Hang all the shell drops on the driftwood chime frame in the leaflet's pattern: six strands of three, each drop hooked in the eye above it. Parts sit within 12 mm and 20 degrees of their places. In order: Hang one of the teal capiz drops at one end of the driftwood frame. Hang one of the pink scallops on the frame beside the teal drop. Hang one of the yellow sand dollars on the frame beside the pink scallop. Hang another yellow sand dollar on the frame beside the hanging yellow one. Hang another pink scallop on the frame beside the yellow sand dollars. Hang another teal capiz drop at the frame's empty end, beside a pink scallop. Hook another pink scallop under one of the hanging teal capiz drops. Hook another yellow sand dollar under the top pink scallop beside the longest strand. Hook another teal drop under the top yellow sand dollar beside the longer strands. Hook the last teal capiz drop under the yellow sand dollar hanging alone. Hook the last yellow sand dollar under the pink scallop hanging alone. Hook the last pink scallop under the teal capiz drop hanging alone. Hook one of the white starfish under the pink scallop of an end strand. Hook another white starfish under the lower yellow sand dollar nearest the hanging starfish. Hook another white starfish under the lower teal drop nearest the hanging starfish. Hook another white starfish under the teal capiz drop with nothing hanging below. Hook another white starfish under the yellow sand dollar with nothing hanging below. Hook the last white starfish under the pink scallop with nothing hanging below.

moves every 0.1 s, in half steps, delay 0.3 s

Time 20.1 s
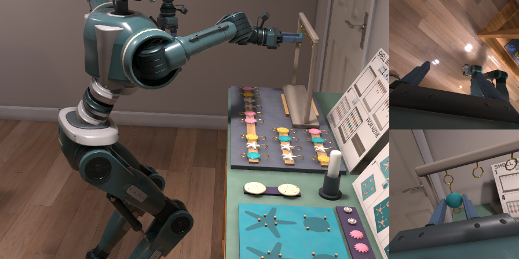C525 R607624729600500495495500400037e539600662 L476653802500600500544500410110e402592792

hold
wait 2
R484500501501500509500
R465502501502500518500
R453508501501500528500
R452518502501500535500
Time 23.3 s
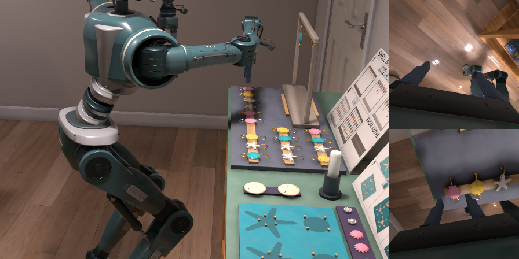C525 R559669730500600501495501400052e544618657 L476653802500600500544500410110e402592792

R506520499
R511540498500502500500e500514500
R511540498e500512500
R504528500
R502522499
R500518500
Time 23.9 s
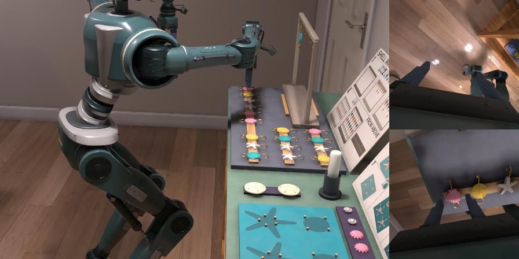C525 R561675730500600500494500400052e544620657 L476653802500600500544500410110e402592792

R500510500
hold
R500502500500500500478
hold
hold
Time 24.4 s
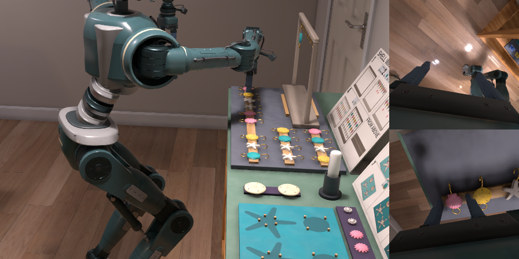C525 R561679730500600500494500400052e544622657 L476653802500600500544500410110e402592792

hold
hold
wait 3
R498486501500500493500
R500468500499500484500
R505450497499502475500
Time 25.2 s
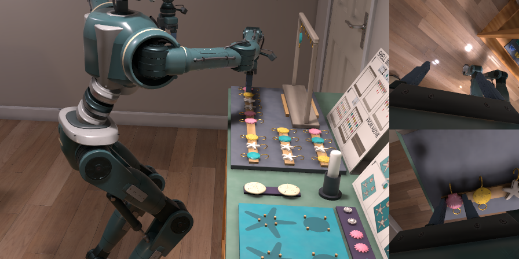C525 R561679730500600500494500400038e544622657 L476653802500600500544500410110e402592792

R511444495497502469500
R521448492498500466500
R529454487498500466500
R535458485498500466500
R535460485497500464500
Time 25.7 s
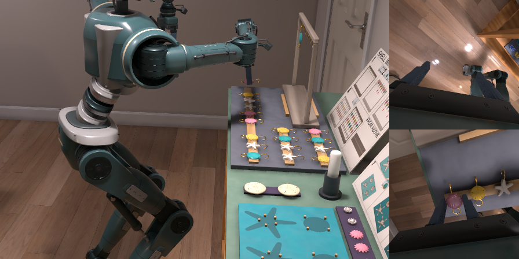C525 R563668729521598499494500400038e545613655 L476653802500600500544500410110e402592792

R535460485498500463500e501464490
R535458488499500465500
R535458488498500466500
R535458485497500464500
R535458485498500463500
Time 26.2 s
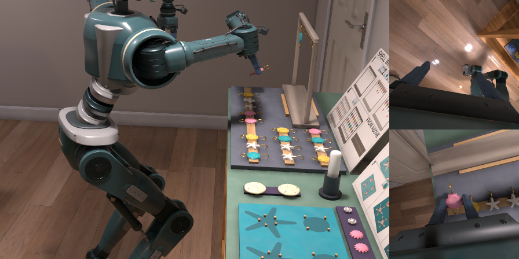C525 R571657726550587498494500400038e546606653 L476653802500600500544500410110e402592792

R534456486499500465500
R534456486498500466500
R532456487497500464500
R532456487498500463500
R531456485499500465500
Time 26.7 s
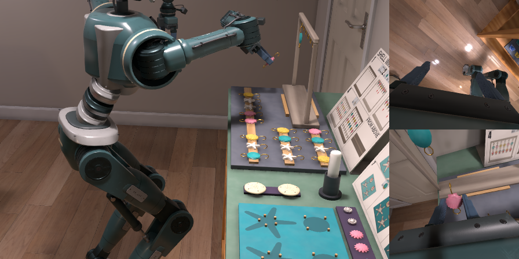C525 R582644722578563496495501400038e546598650 L476653802500600500544500410110e402592792

R531456485498500466500
R531456485497500464500
R531454485498502463500e494480499
R531454485499502465500
R533462489499500468500
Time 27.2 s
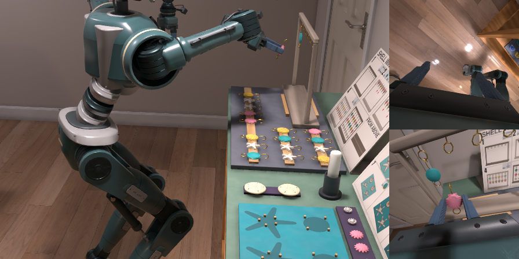C525 R590632718593536496495500400038e545594648 L476653802500600500544500410110e402592792

R535474492498500471500
R532486494499500479500
R525496499499500491500
R513500499500500496500
hold
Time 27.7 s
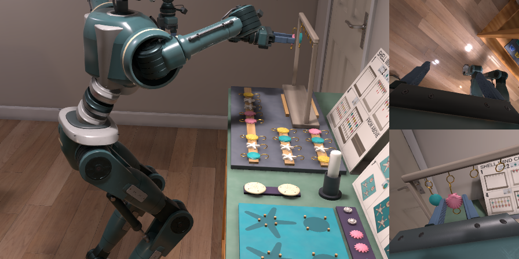C525 R600621715600503495495500400038e545591648 L476653802500600500544500410110e402592792

R500500500
hold
hold
hold
R507498500
R515498502
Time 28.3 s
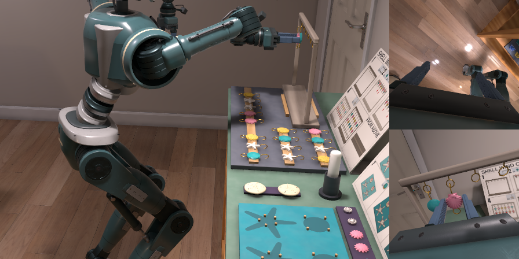C525 R602621715600500495495500400038e545592648 L476653802500600500544500410110e402592792

R520500502
R519500500
R513504499
R511508498
R506510501
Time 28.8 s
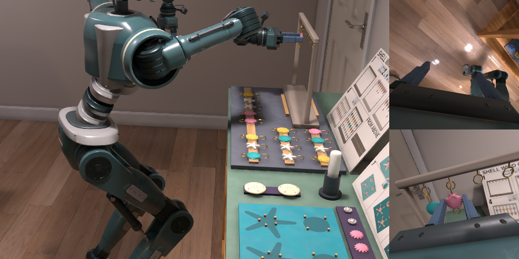C525 R606621715600500495495500400038e545593648 L476653802500600500544500410110e402592792

R500512500
R498512501
R500508500
R500504500
hold
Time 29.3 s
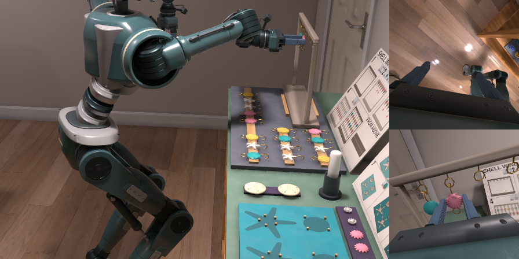C525 R607623715600500495495500400038e545594648 L476653802500600500544500410110e402592792

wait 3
R500502500501500502510
R500502500501500502506
hold
hold
R500498500
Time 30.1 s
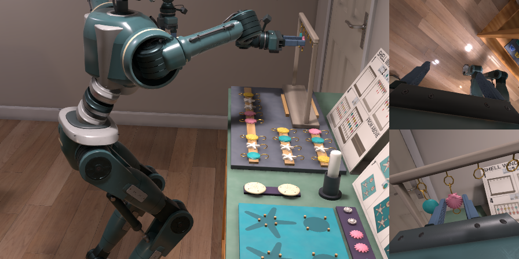C525 R607624715600500495495500400047e546595648 L476653802500600500544500410110e402592792

hold
hold
hold
R484500501500500507500
R466502502499500517500
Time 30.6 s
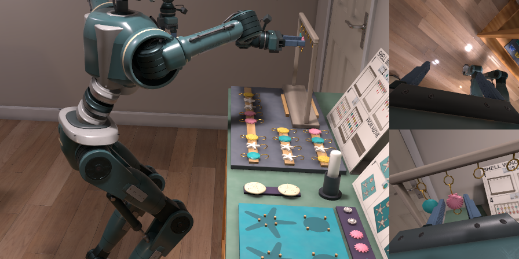C525 R607624715600500495495500400044e545595648 L476653802500600500544500410110e402592792

R454506502501500528500
R451518500502500534500e498484489
R457530499502500537500
R465538501502500537503
R469544500502500537500
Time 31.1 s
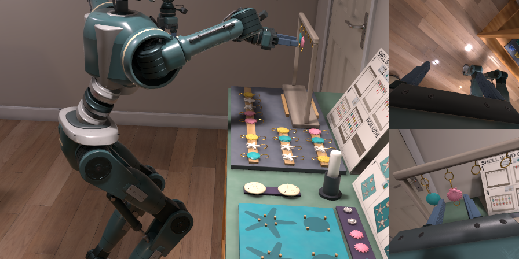C525 R600625715599516495495500400044e545593647 L476653802500600500544500410110e402592792

R468546498502498537500
R467544499502498537500
R467544499500500538500
R467542499502502537500
R466544498503500538503
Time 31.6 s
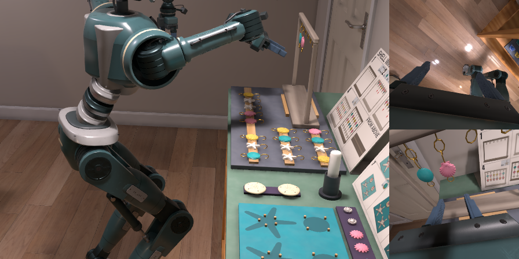C525 R589638715585552496496500400047e547594644 L476653802500600500544500410110e402592792

R464542499503500538500
R464540499502500537500
R466540498502500537500
R466540498502500537500
R464540499502500537500
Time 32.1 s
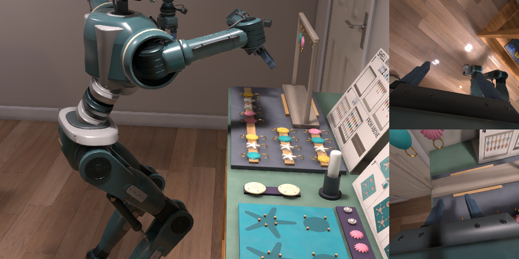C525 R580648715564577497495500400050e549599642 L476653802500600500544500410110e402592792

R462540500502498537500e504520500
R464538499502498537500
R464536499502500537503
R464536499502500537500
R465534501502500537500
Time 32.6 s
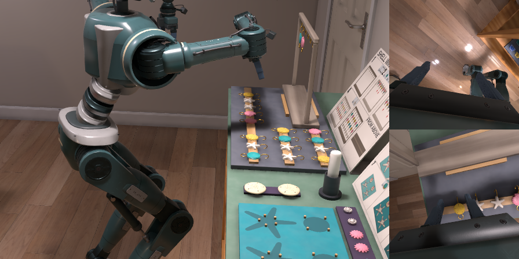C525 R570660714533594499495500400050e551605640 L476653802500600500544500410110e402592792

R472528501502500529500
R481520500500500519500
R490508499501500509500
R496502500
hold
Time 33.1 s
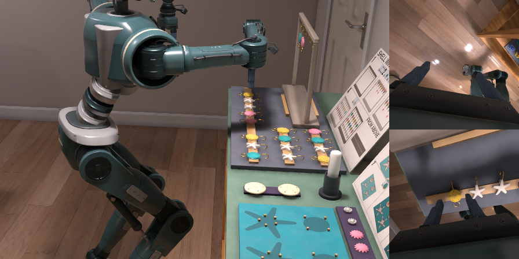C525 R561669714502600500495500400053e551614640 L476653802500600500544500410110e402592792

hold
hold
R500520500
R498538501498502501500
R498538501
R499528503
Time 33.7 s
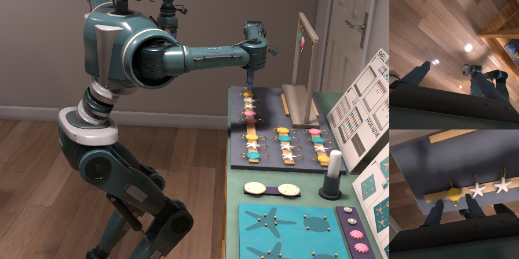C525 R560669714500600501495501400053e551615640 L476653802500600500544500410110e402592792

R500522500
R500516500
R500510500
hold
R500504500500500500478
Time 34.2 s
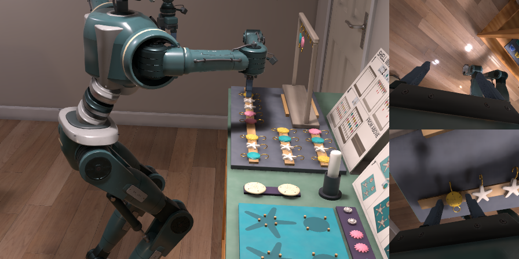C525 R560678714500600500494500400053e551620640 L476653802500600500544500410110e402592792

hold
R501502502503500501500
hold
hold
hold
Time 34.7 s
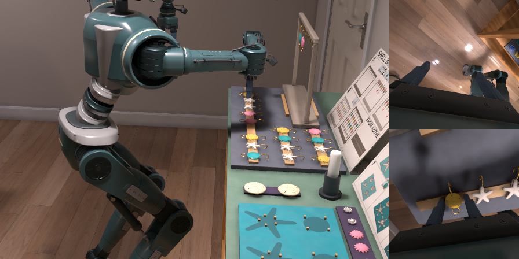C525 R560679714500600499494499400041e551620640 L476653802500600501544500410110e402592792

R498502501500500500493
R500502500500500500504
hold
R500502500
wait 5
R500486500500500493500
R502468499499500484500
R505452497499500475500e501458497
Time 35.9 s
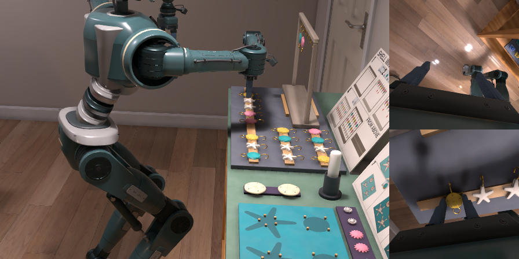C525 R560679714500600500494500400037e551620640 L476653802500600500544500410110e402592792

R510444496498500466500e500448496
R519446493498500463500
R529454489498500466500
R537458487498500466500
R537460487498500463500
